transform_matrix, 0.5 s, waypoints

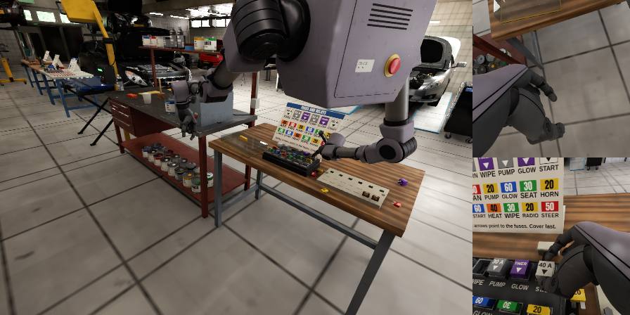R 410 -432 77, 60 23 -77, 23 -97 -11, 15, tips 16 26 124, 22 68 125, 5 44 63, -12 43 56, -28 41 51. L 598 259 217, -46 34 -82, -51 65 56, 24, tips 15 -20 124, 23 -73 125, 5 -44 74, -11 -40 66, -27 -38 59. Base. Camera -421 488 631, 80 -39 -46, -42 -90 4
right matrix: 0.770 0.229 0.595 0.410 0.110 -0.967 0.230 -0.432 0.628 -0.112 -0.770 0.077; gripper: 0.015; thumb: 0.016 0.026 0.124; index: 0.022 0.068 0.125; middle: 0.005 0.044 0.063; ring: -0.012 0.043 0.056; little: -0.028 0.041 0.051
left matrix: -0.723 -0.512 -0.464 0.598 -0.680 0.648 0.343 0.259 0.125 0.564 -0.816 0.217; gripper: 0.024; thumb: 0.015 -0.020 0.124; index: 0.023 -0.073 0.125; middle: 0.005 -0.044 0.074; ring: -0.011 -0.040 0.066; little: -0.027 -0.038 0.059
base: 0.000 0.000 0.000

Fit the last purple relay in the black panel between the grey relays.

right matrix: 0.878 0.385 0.286 0.374 0.264 -0.886 0.382 -0.441 0.400 -0.260 -0.879 0.099; gripper: 0.019; thumb: 0.016 0.022 0.124; index: 0.022 0.069 0.125; middle: 0.005 0.043 0.070; ring: -0.012 0.040 0.063; little: -0.027 0.037 0.058
left matrix: -0.723 -0.512 -0.464 0.598 -0.680 0.648 0.344 0.259 0.125 0.564 -0.816 0.217; thumb: 0.014 -0.019 0.124; middle: 0.005 -0.044 0.075; ring: -0.011 -0.040 0.067
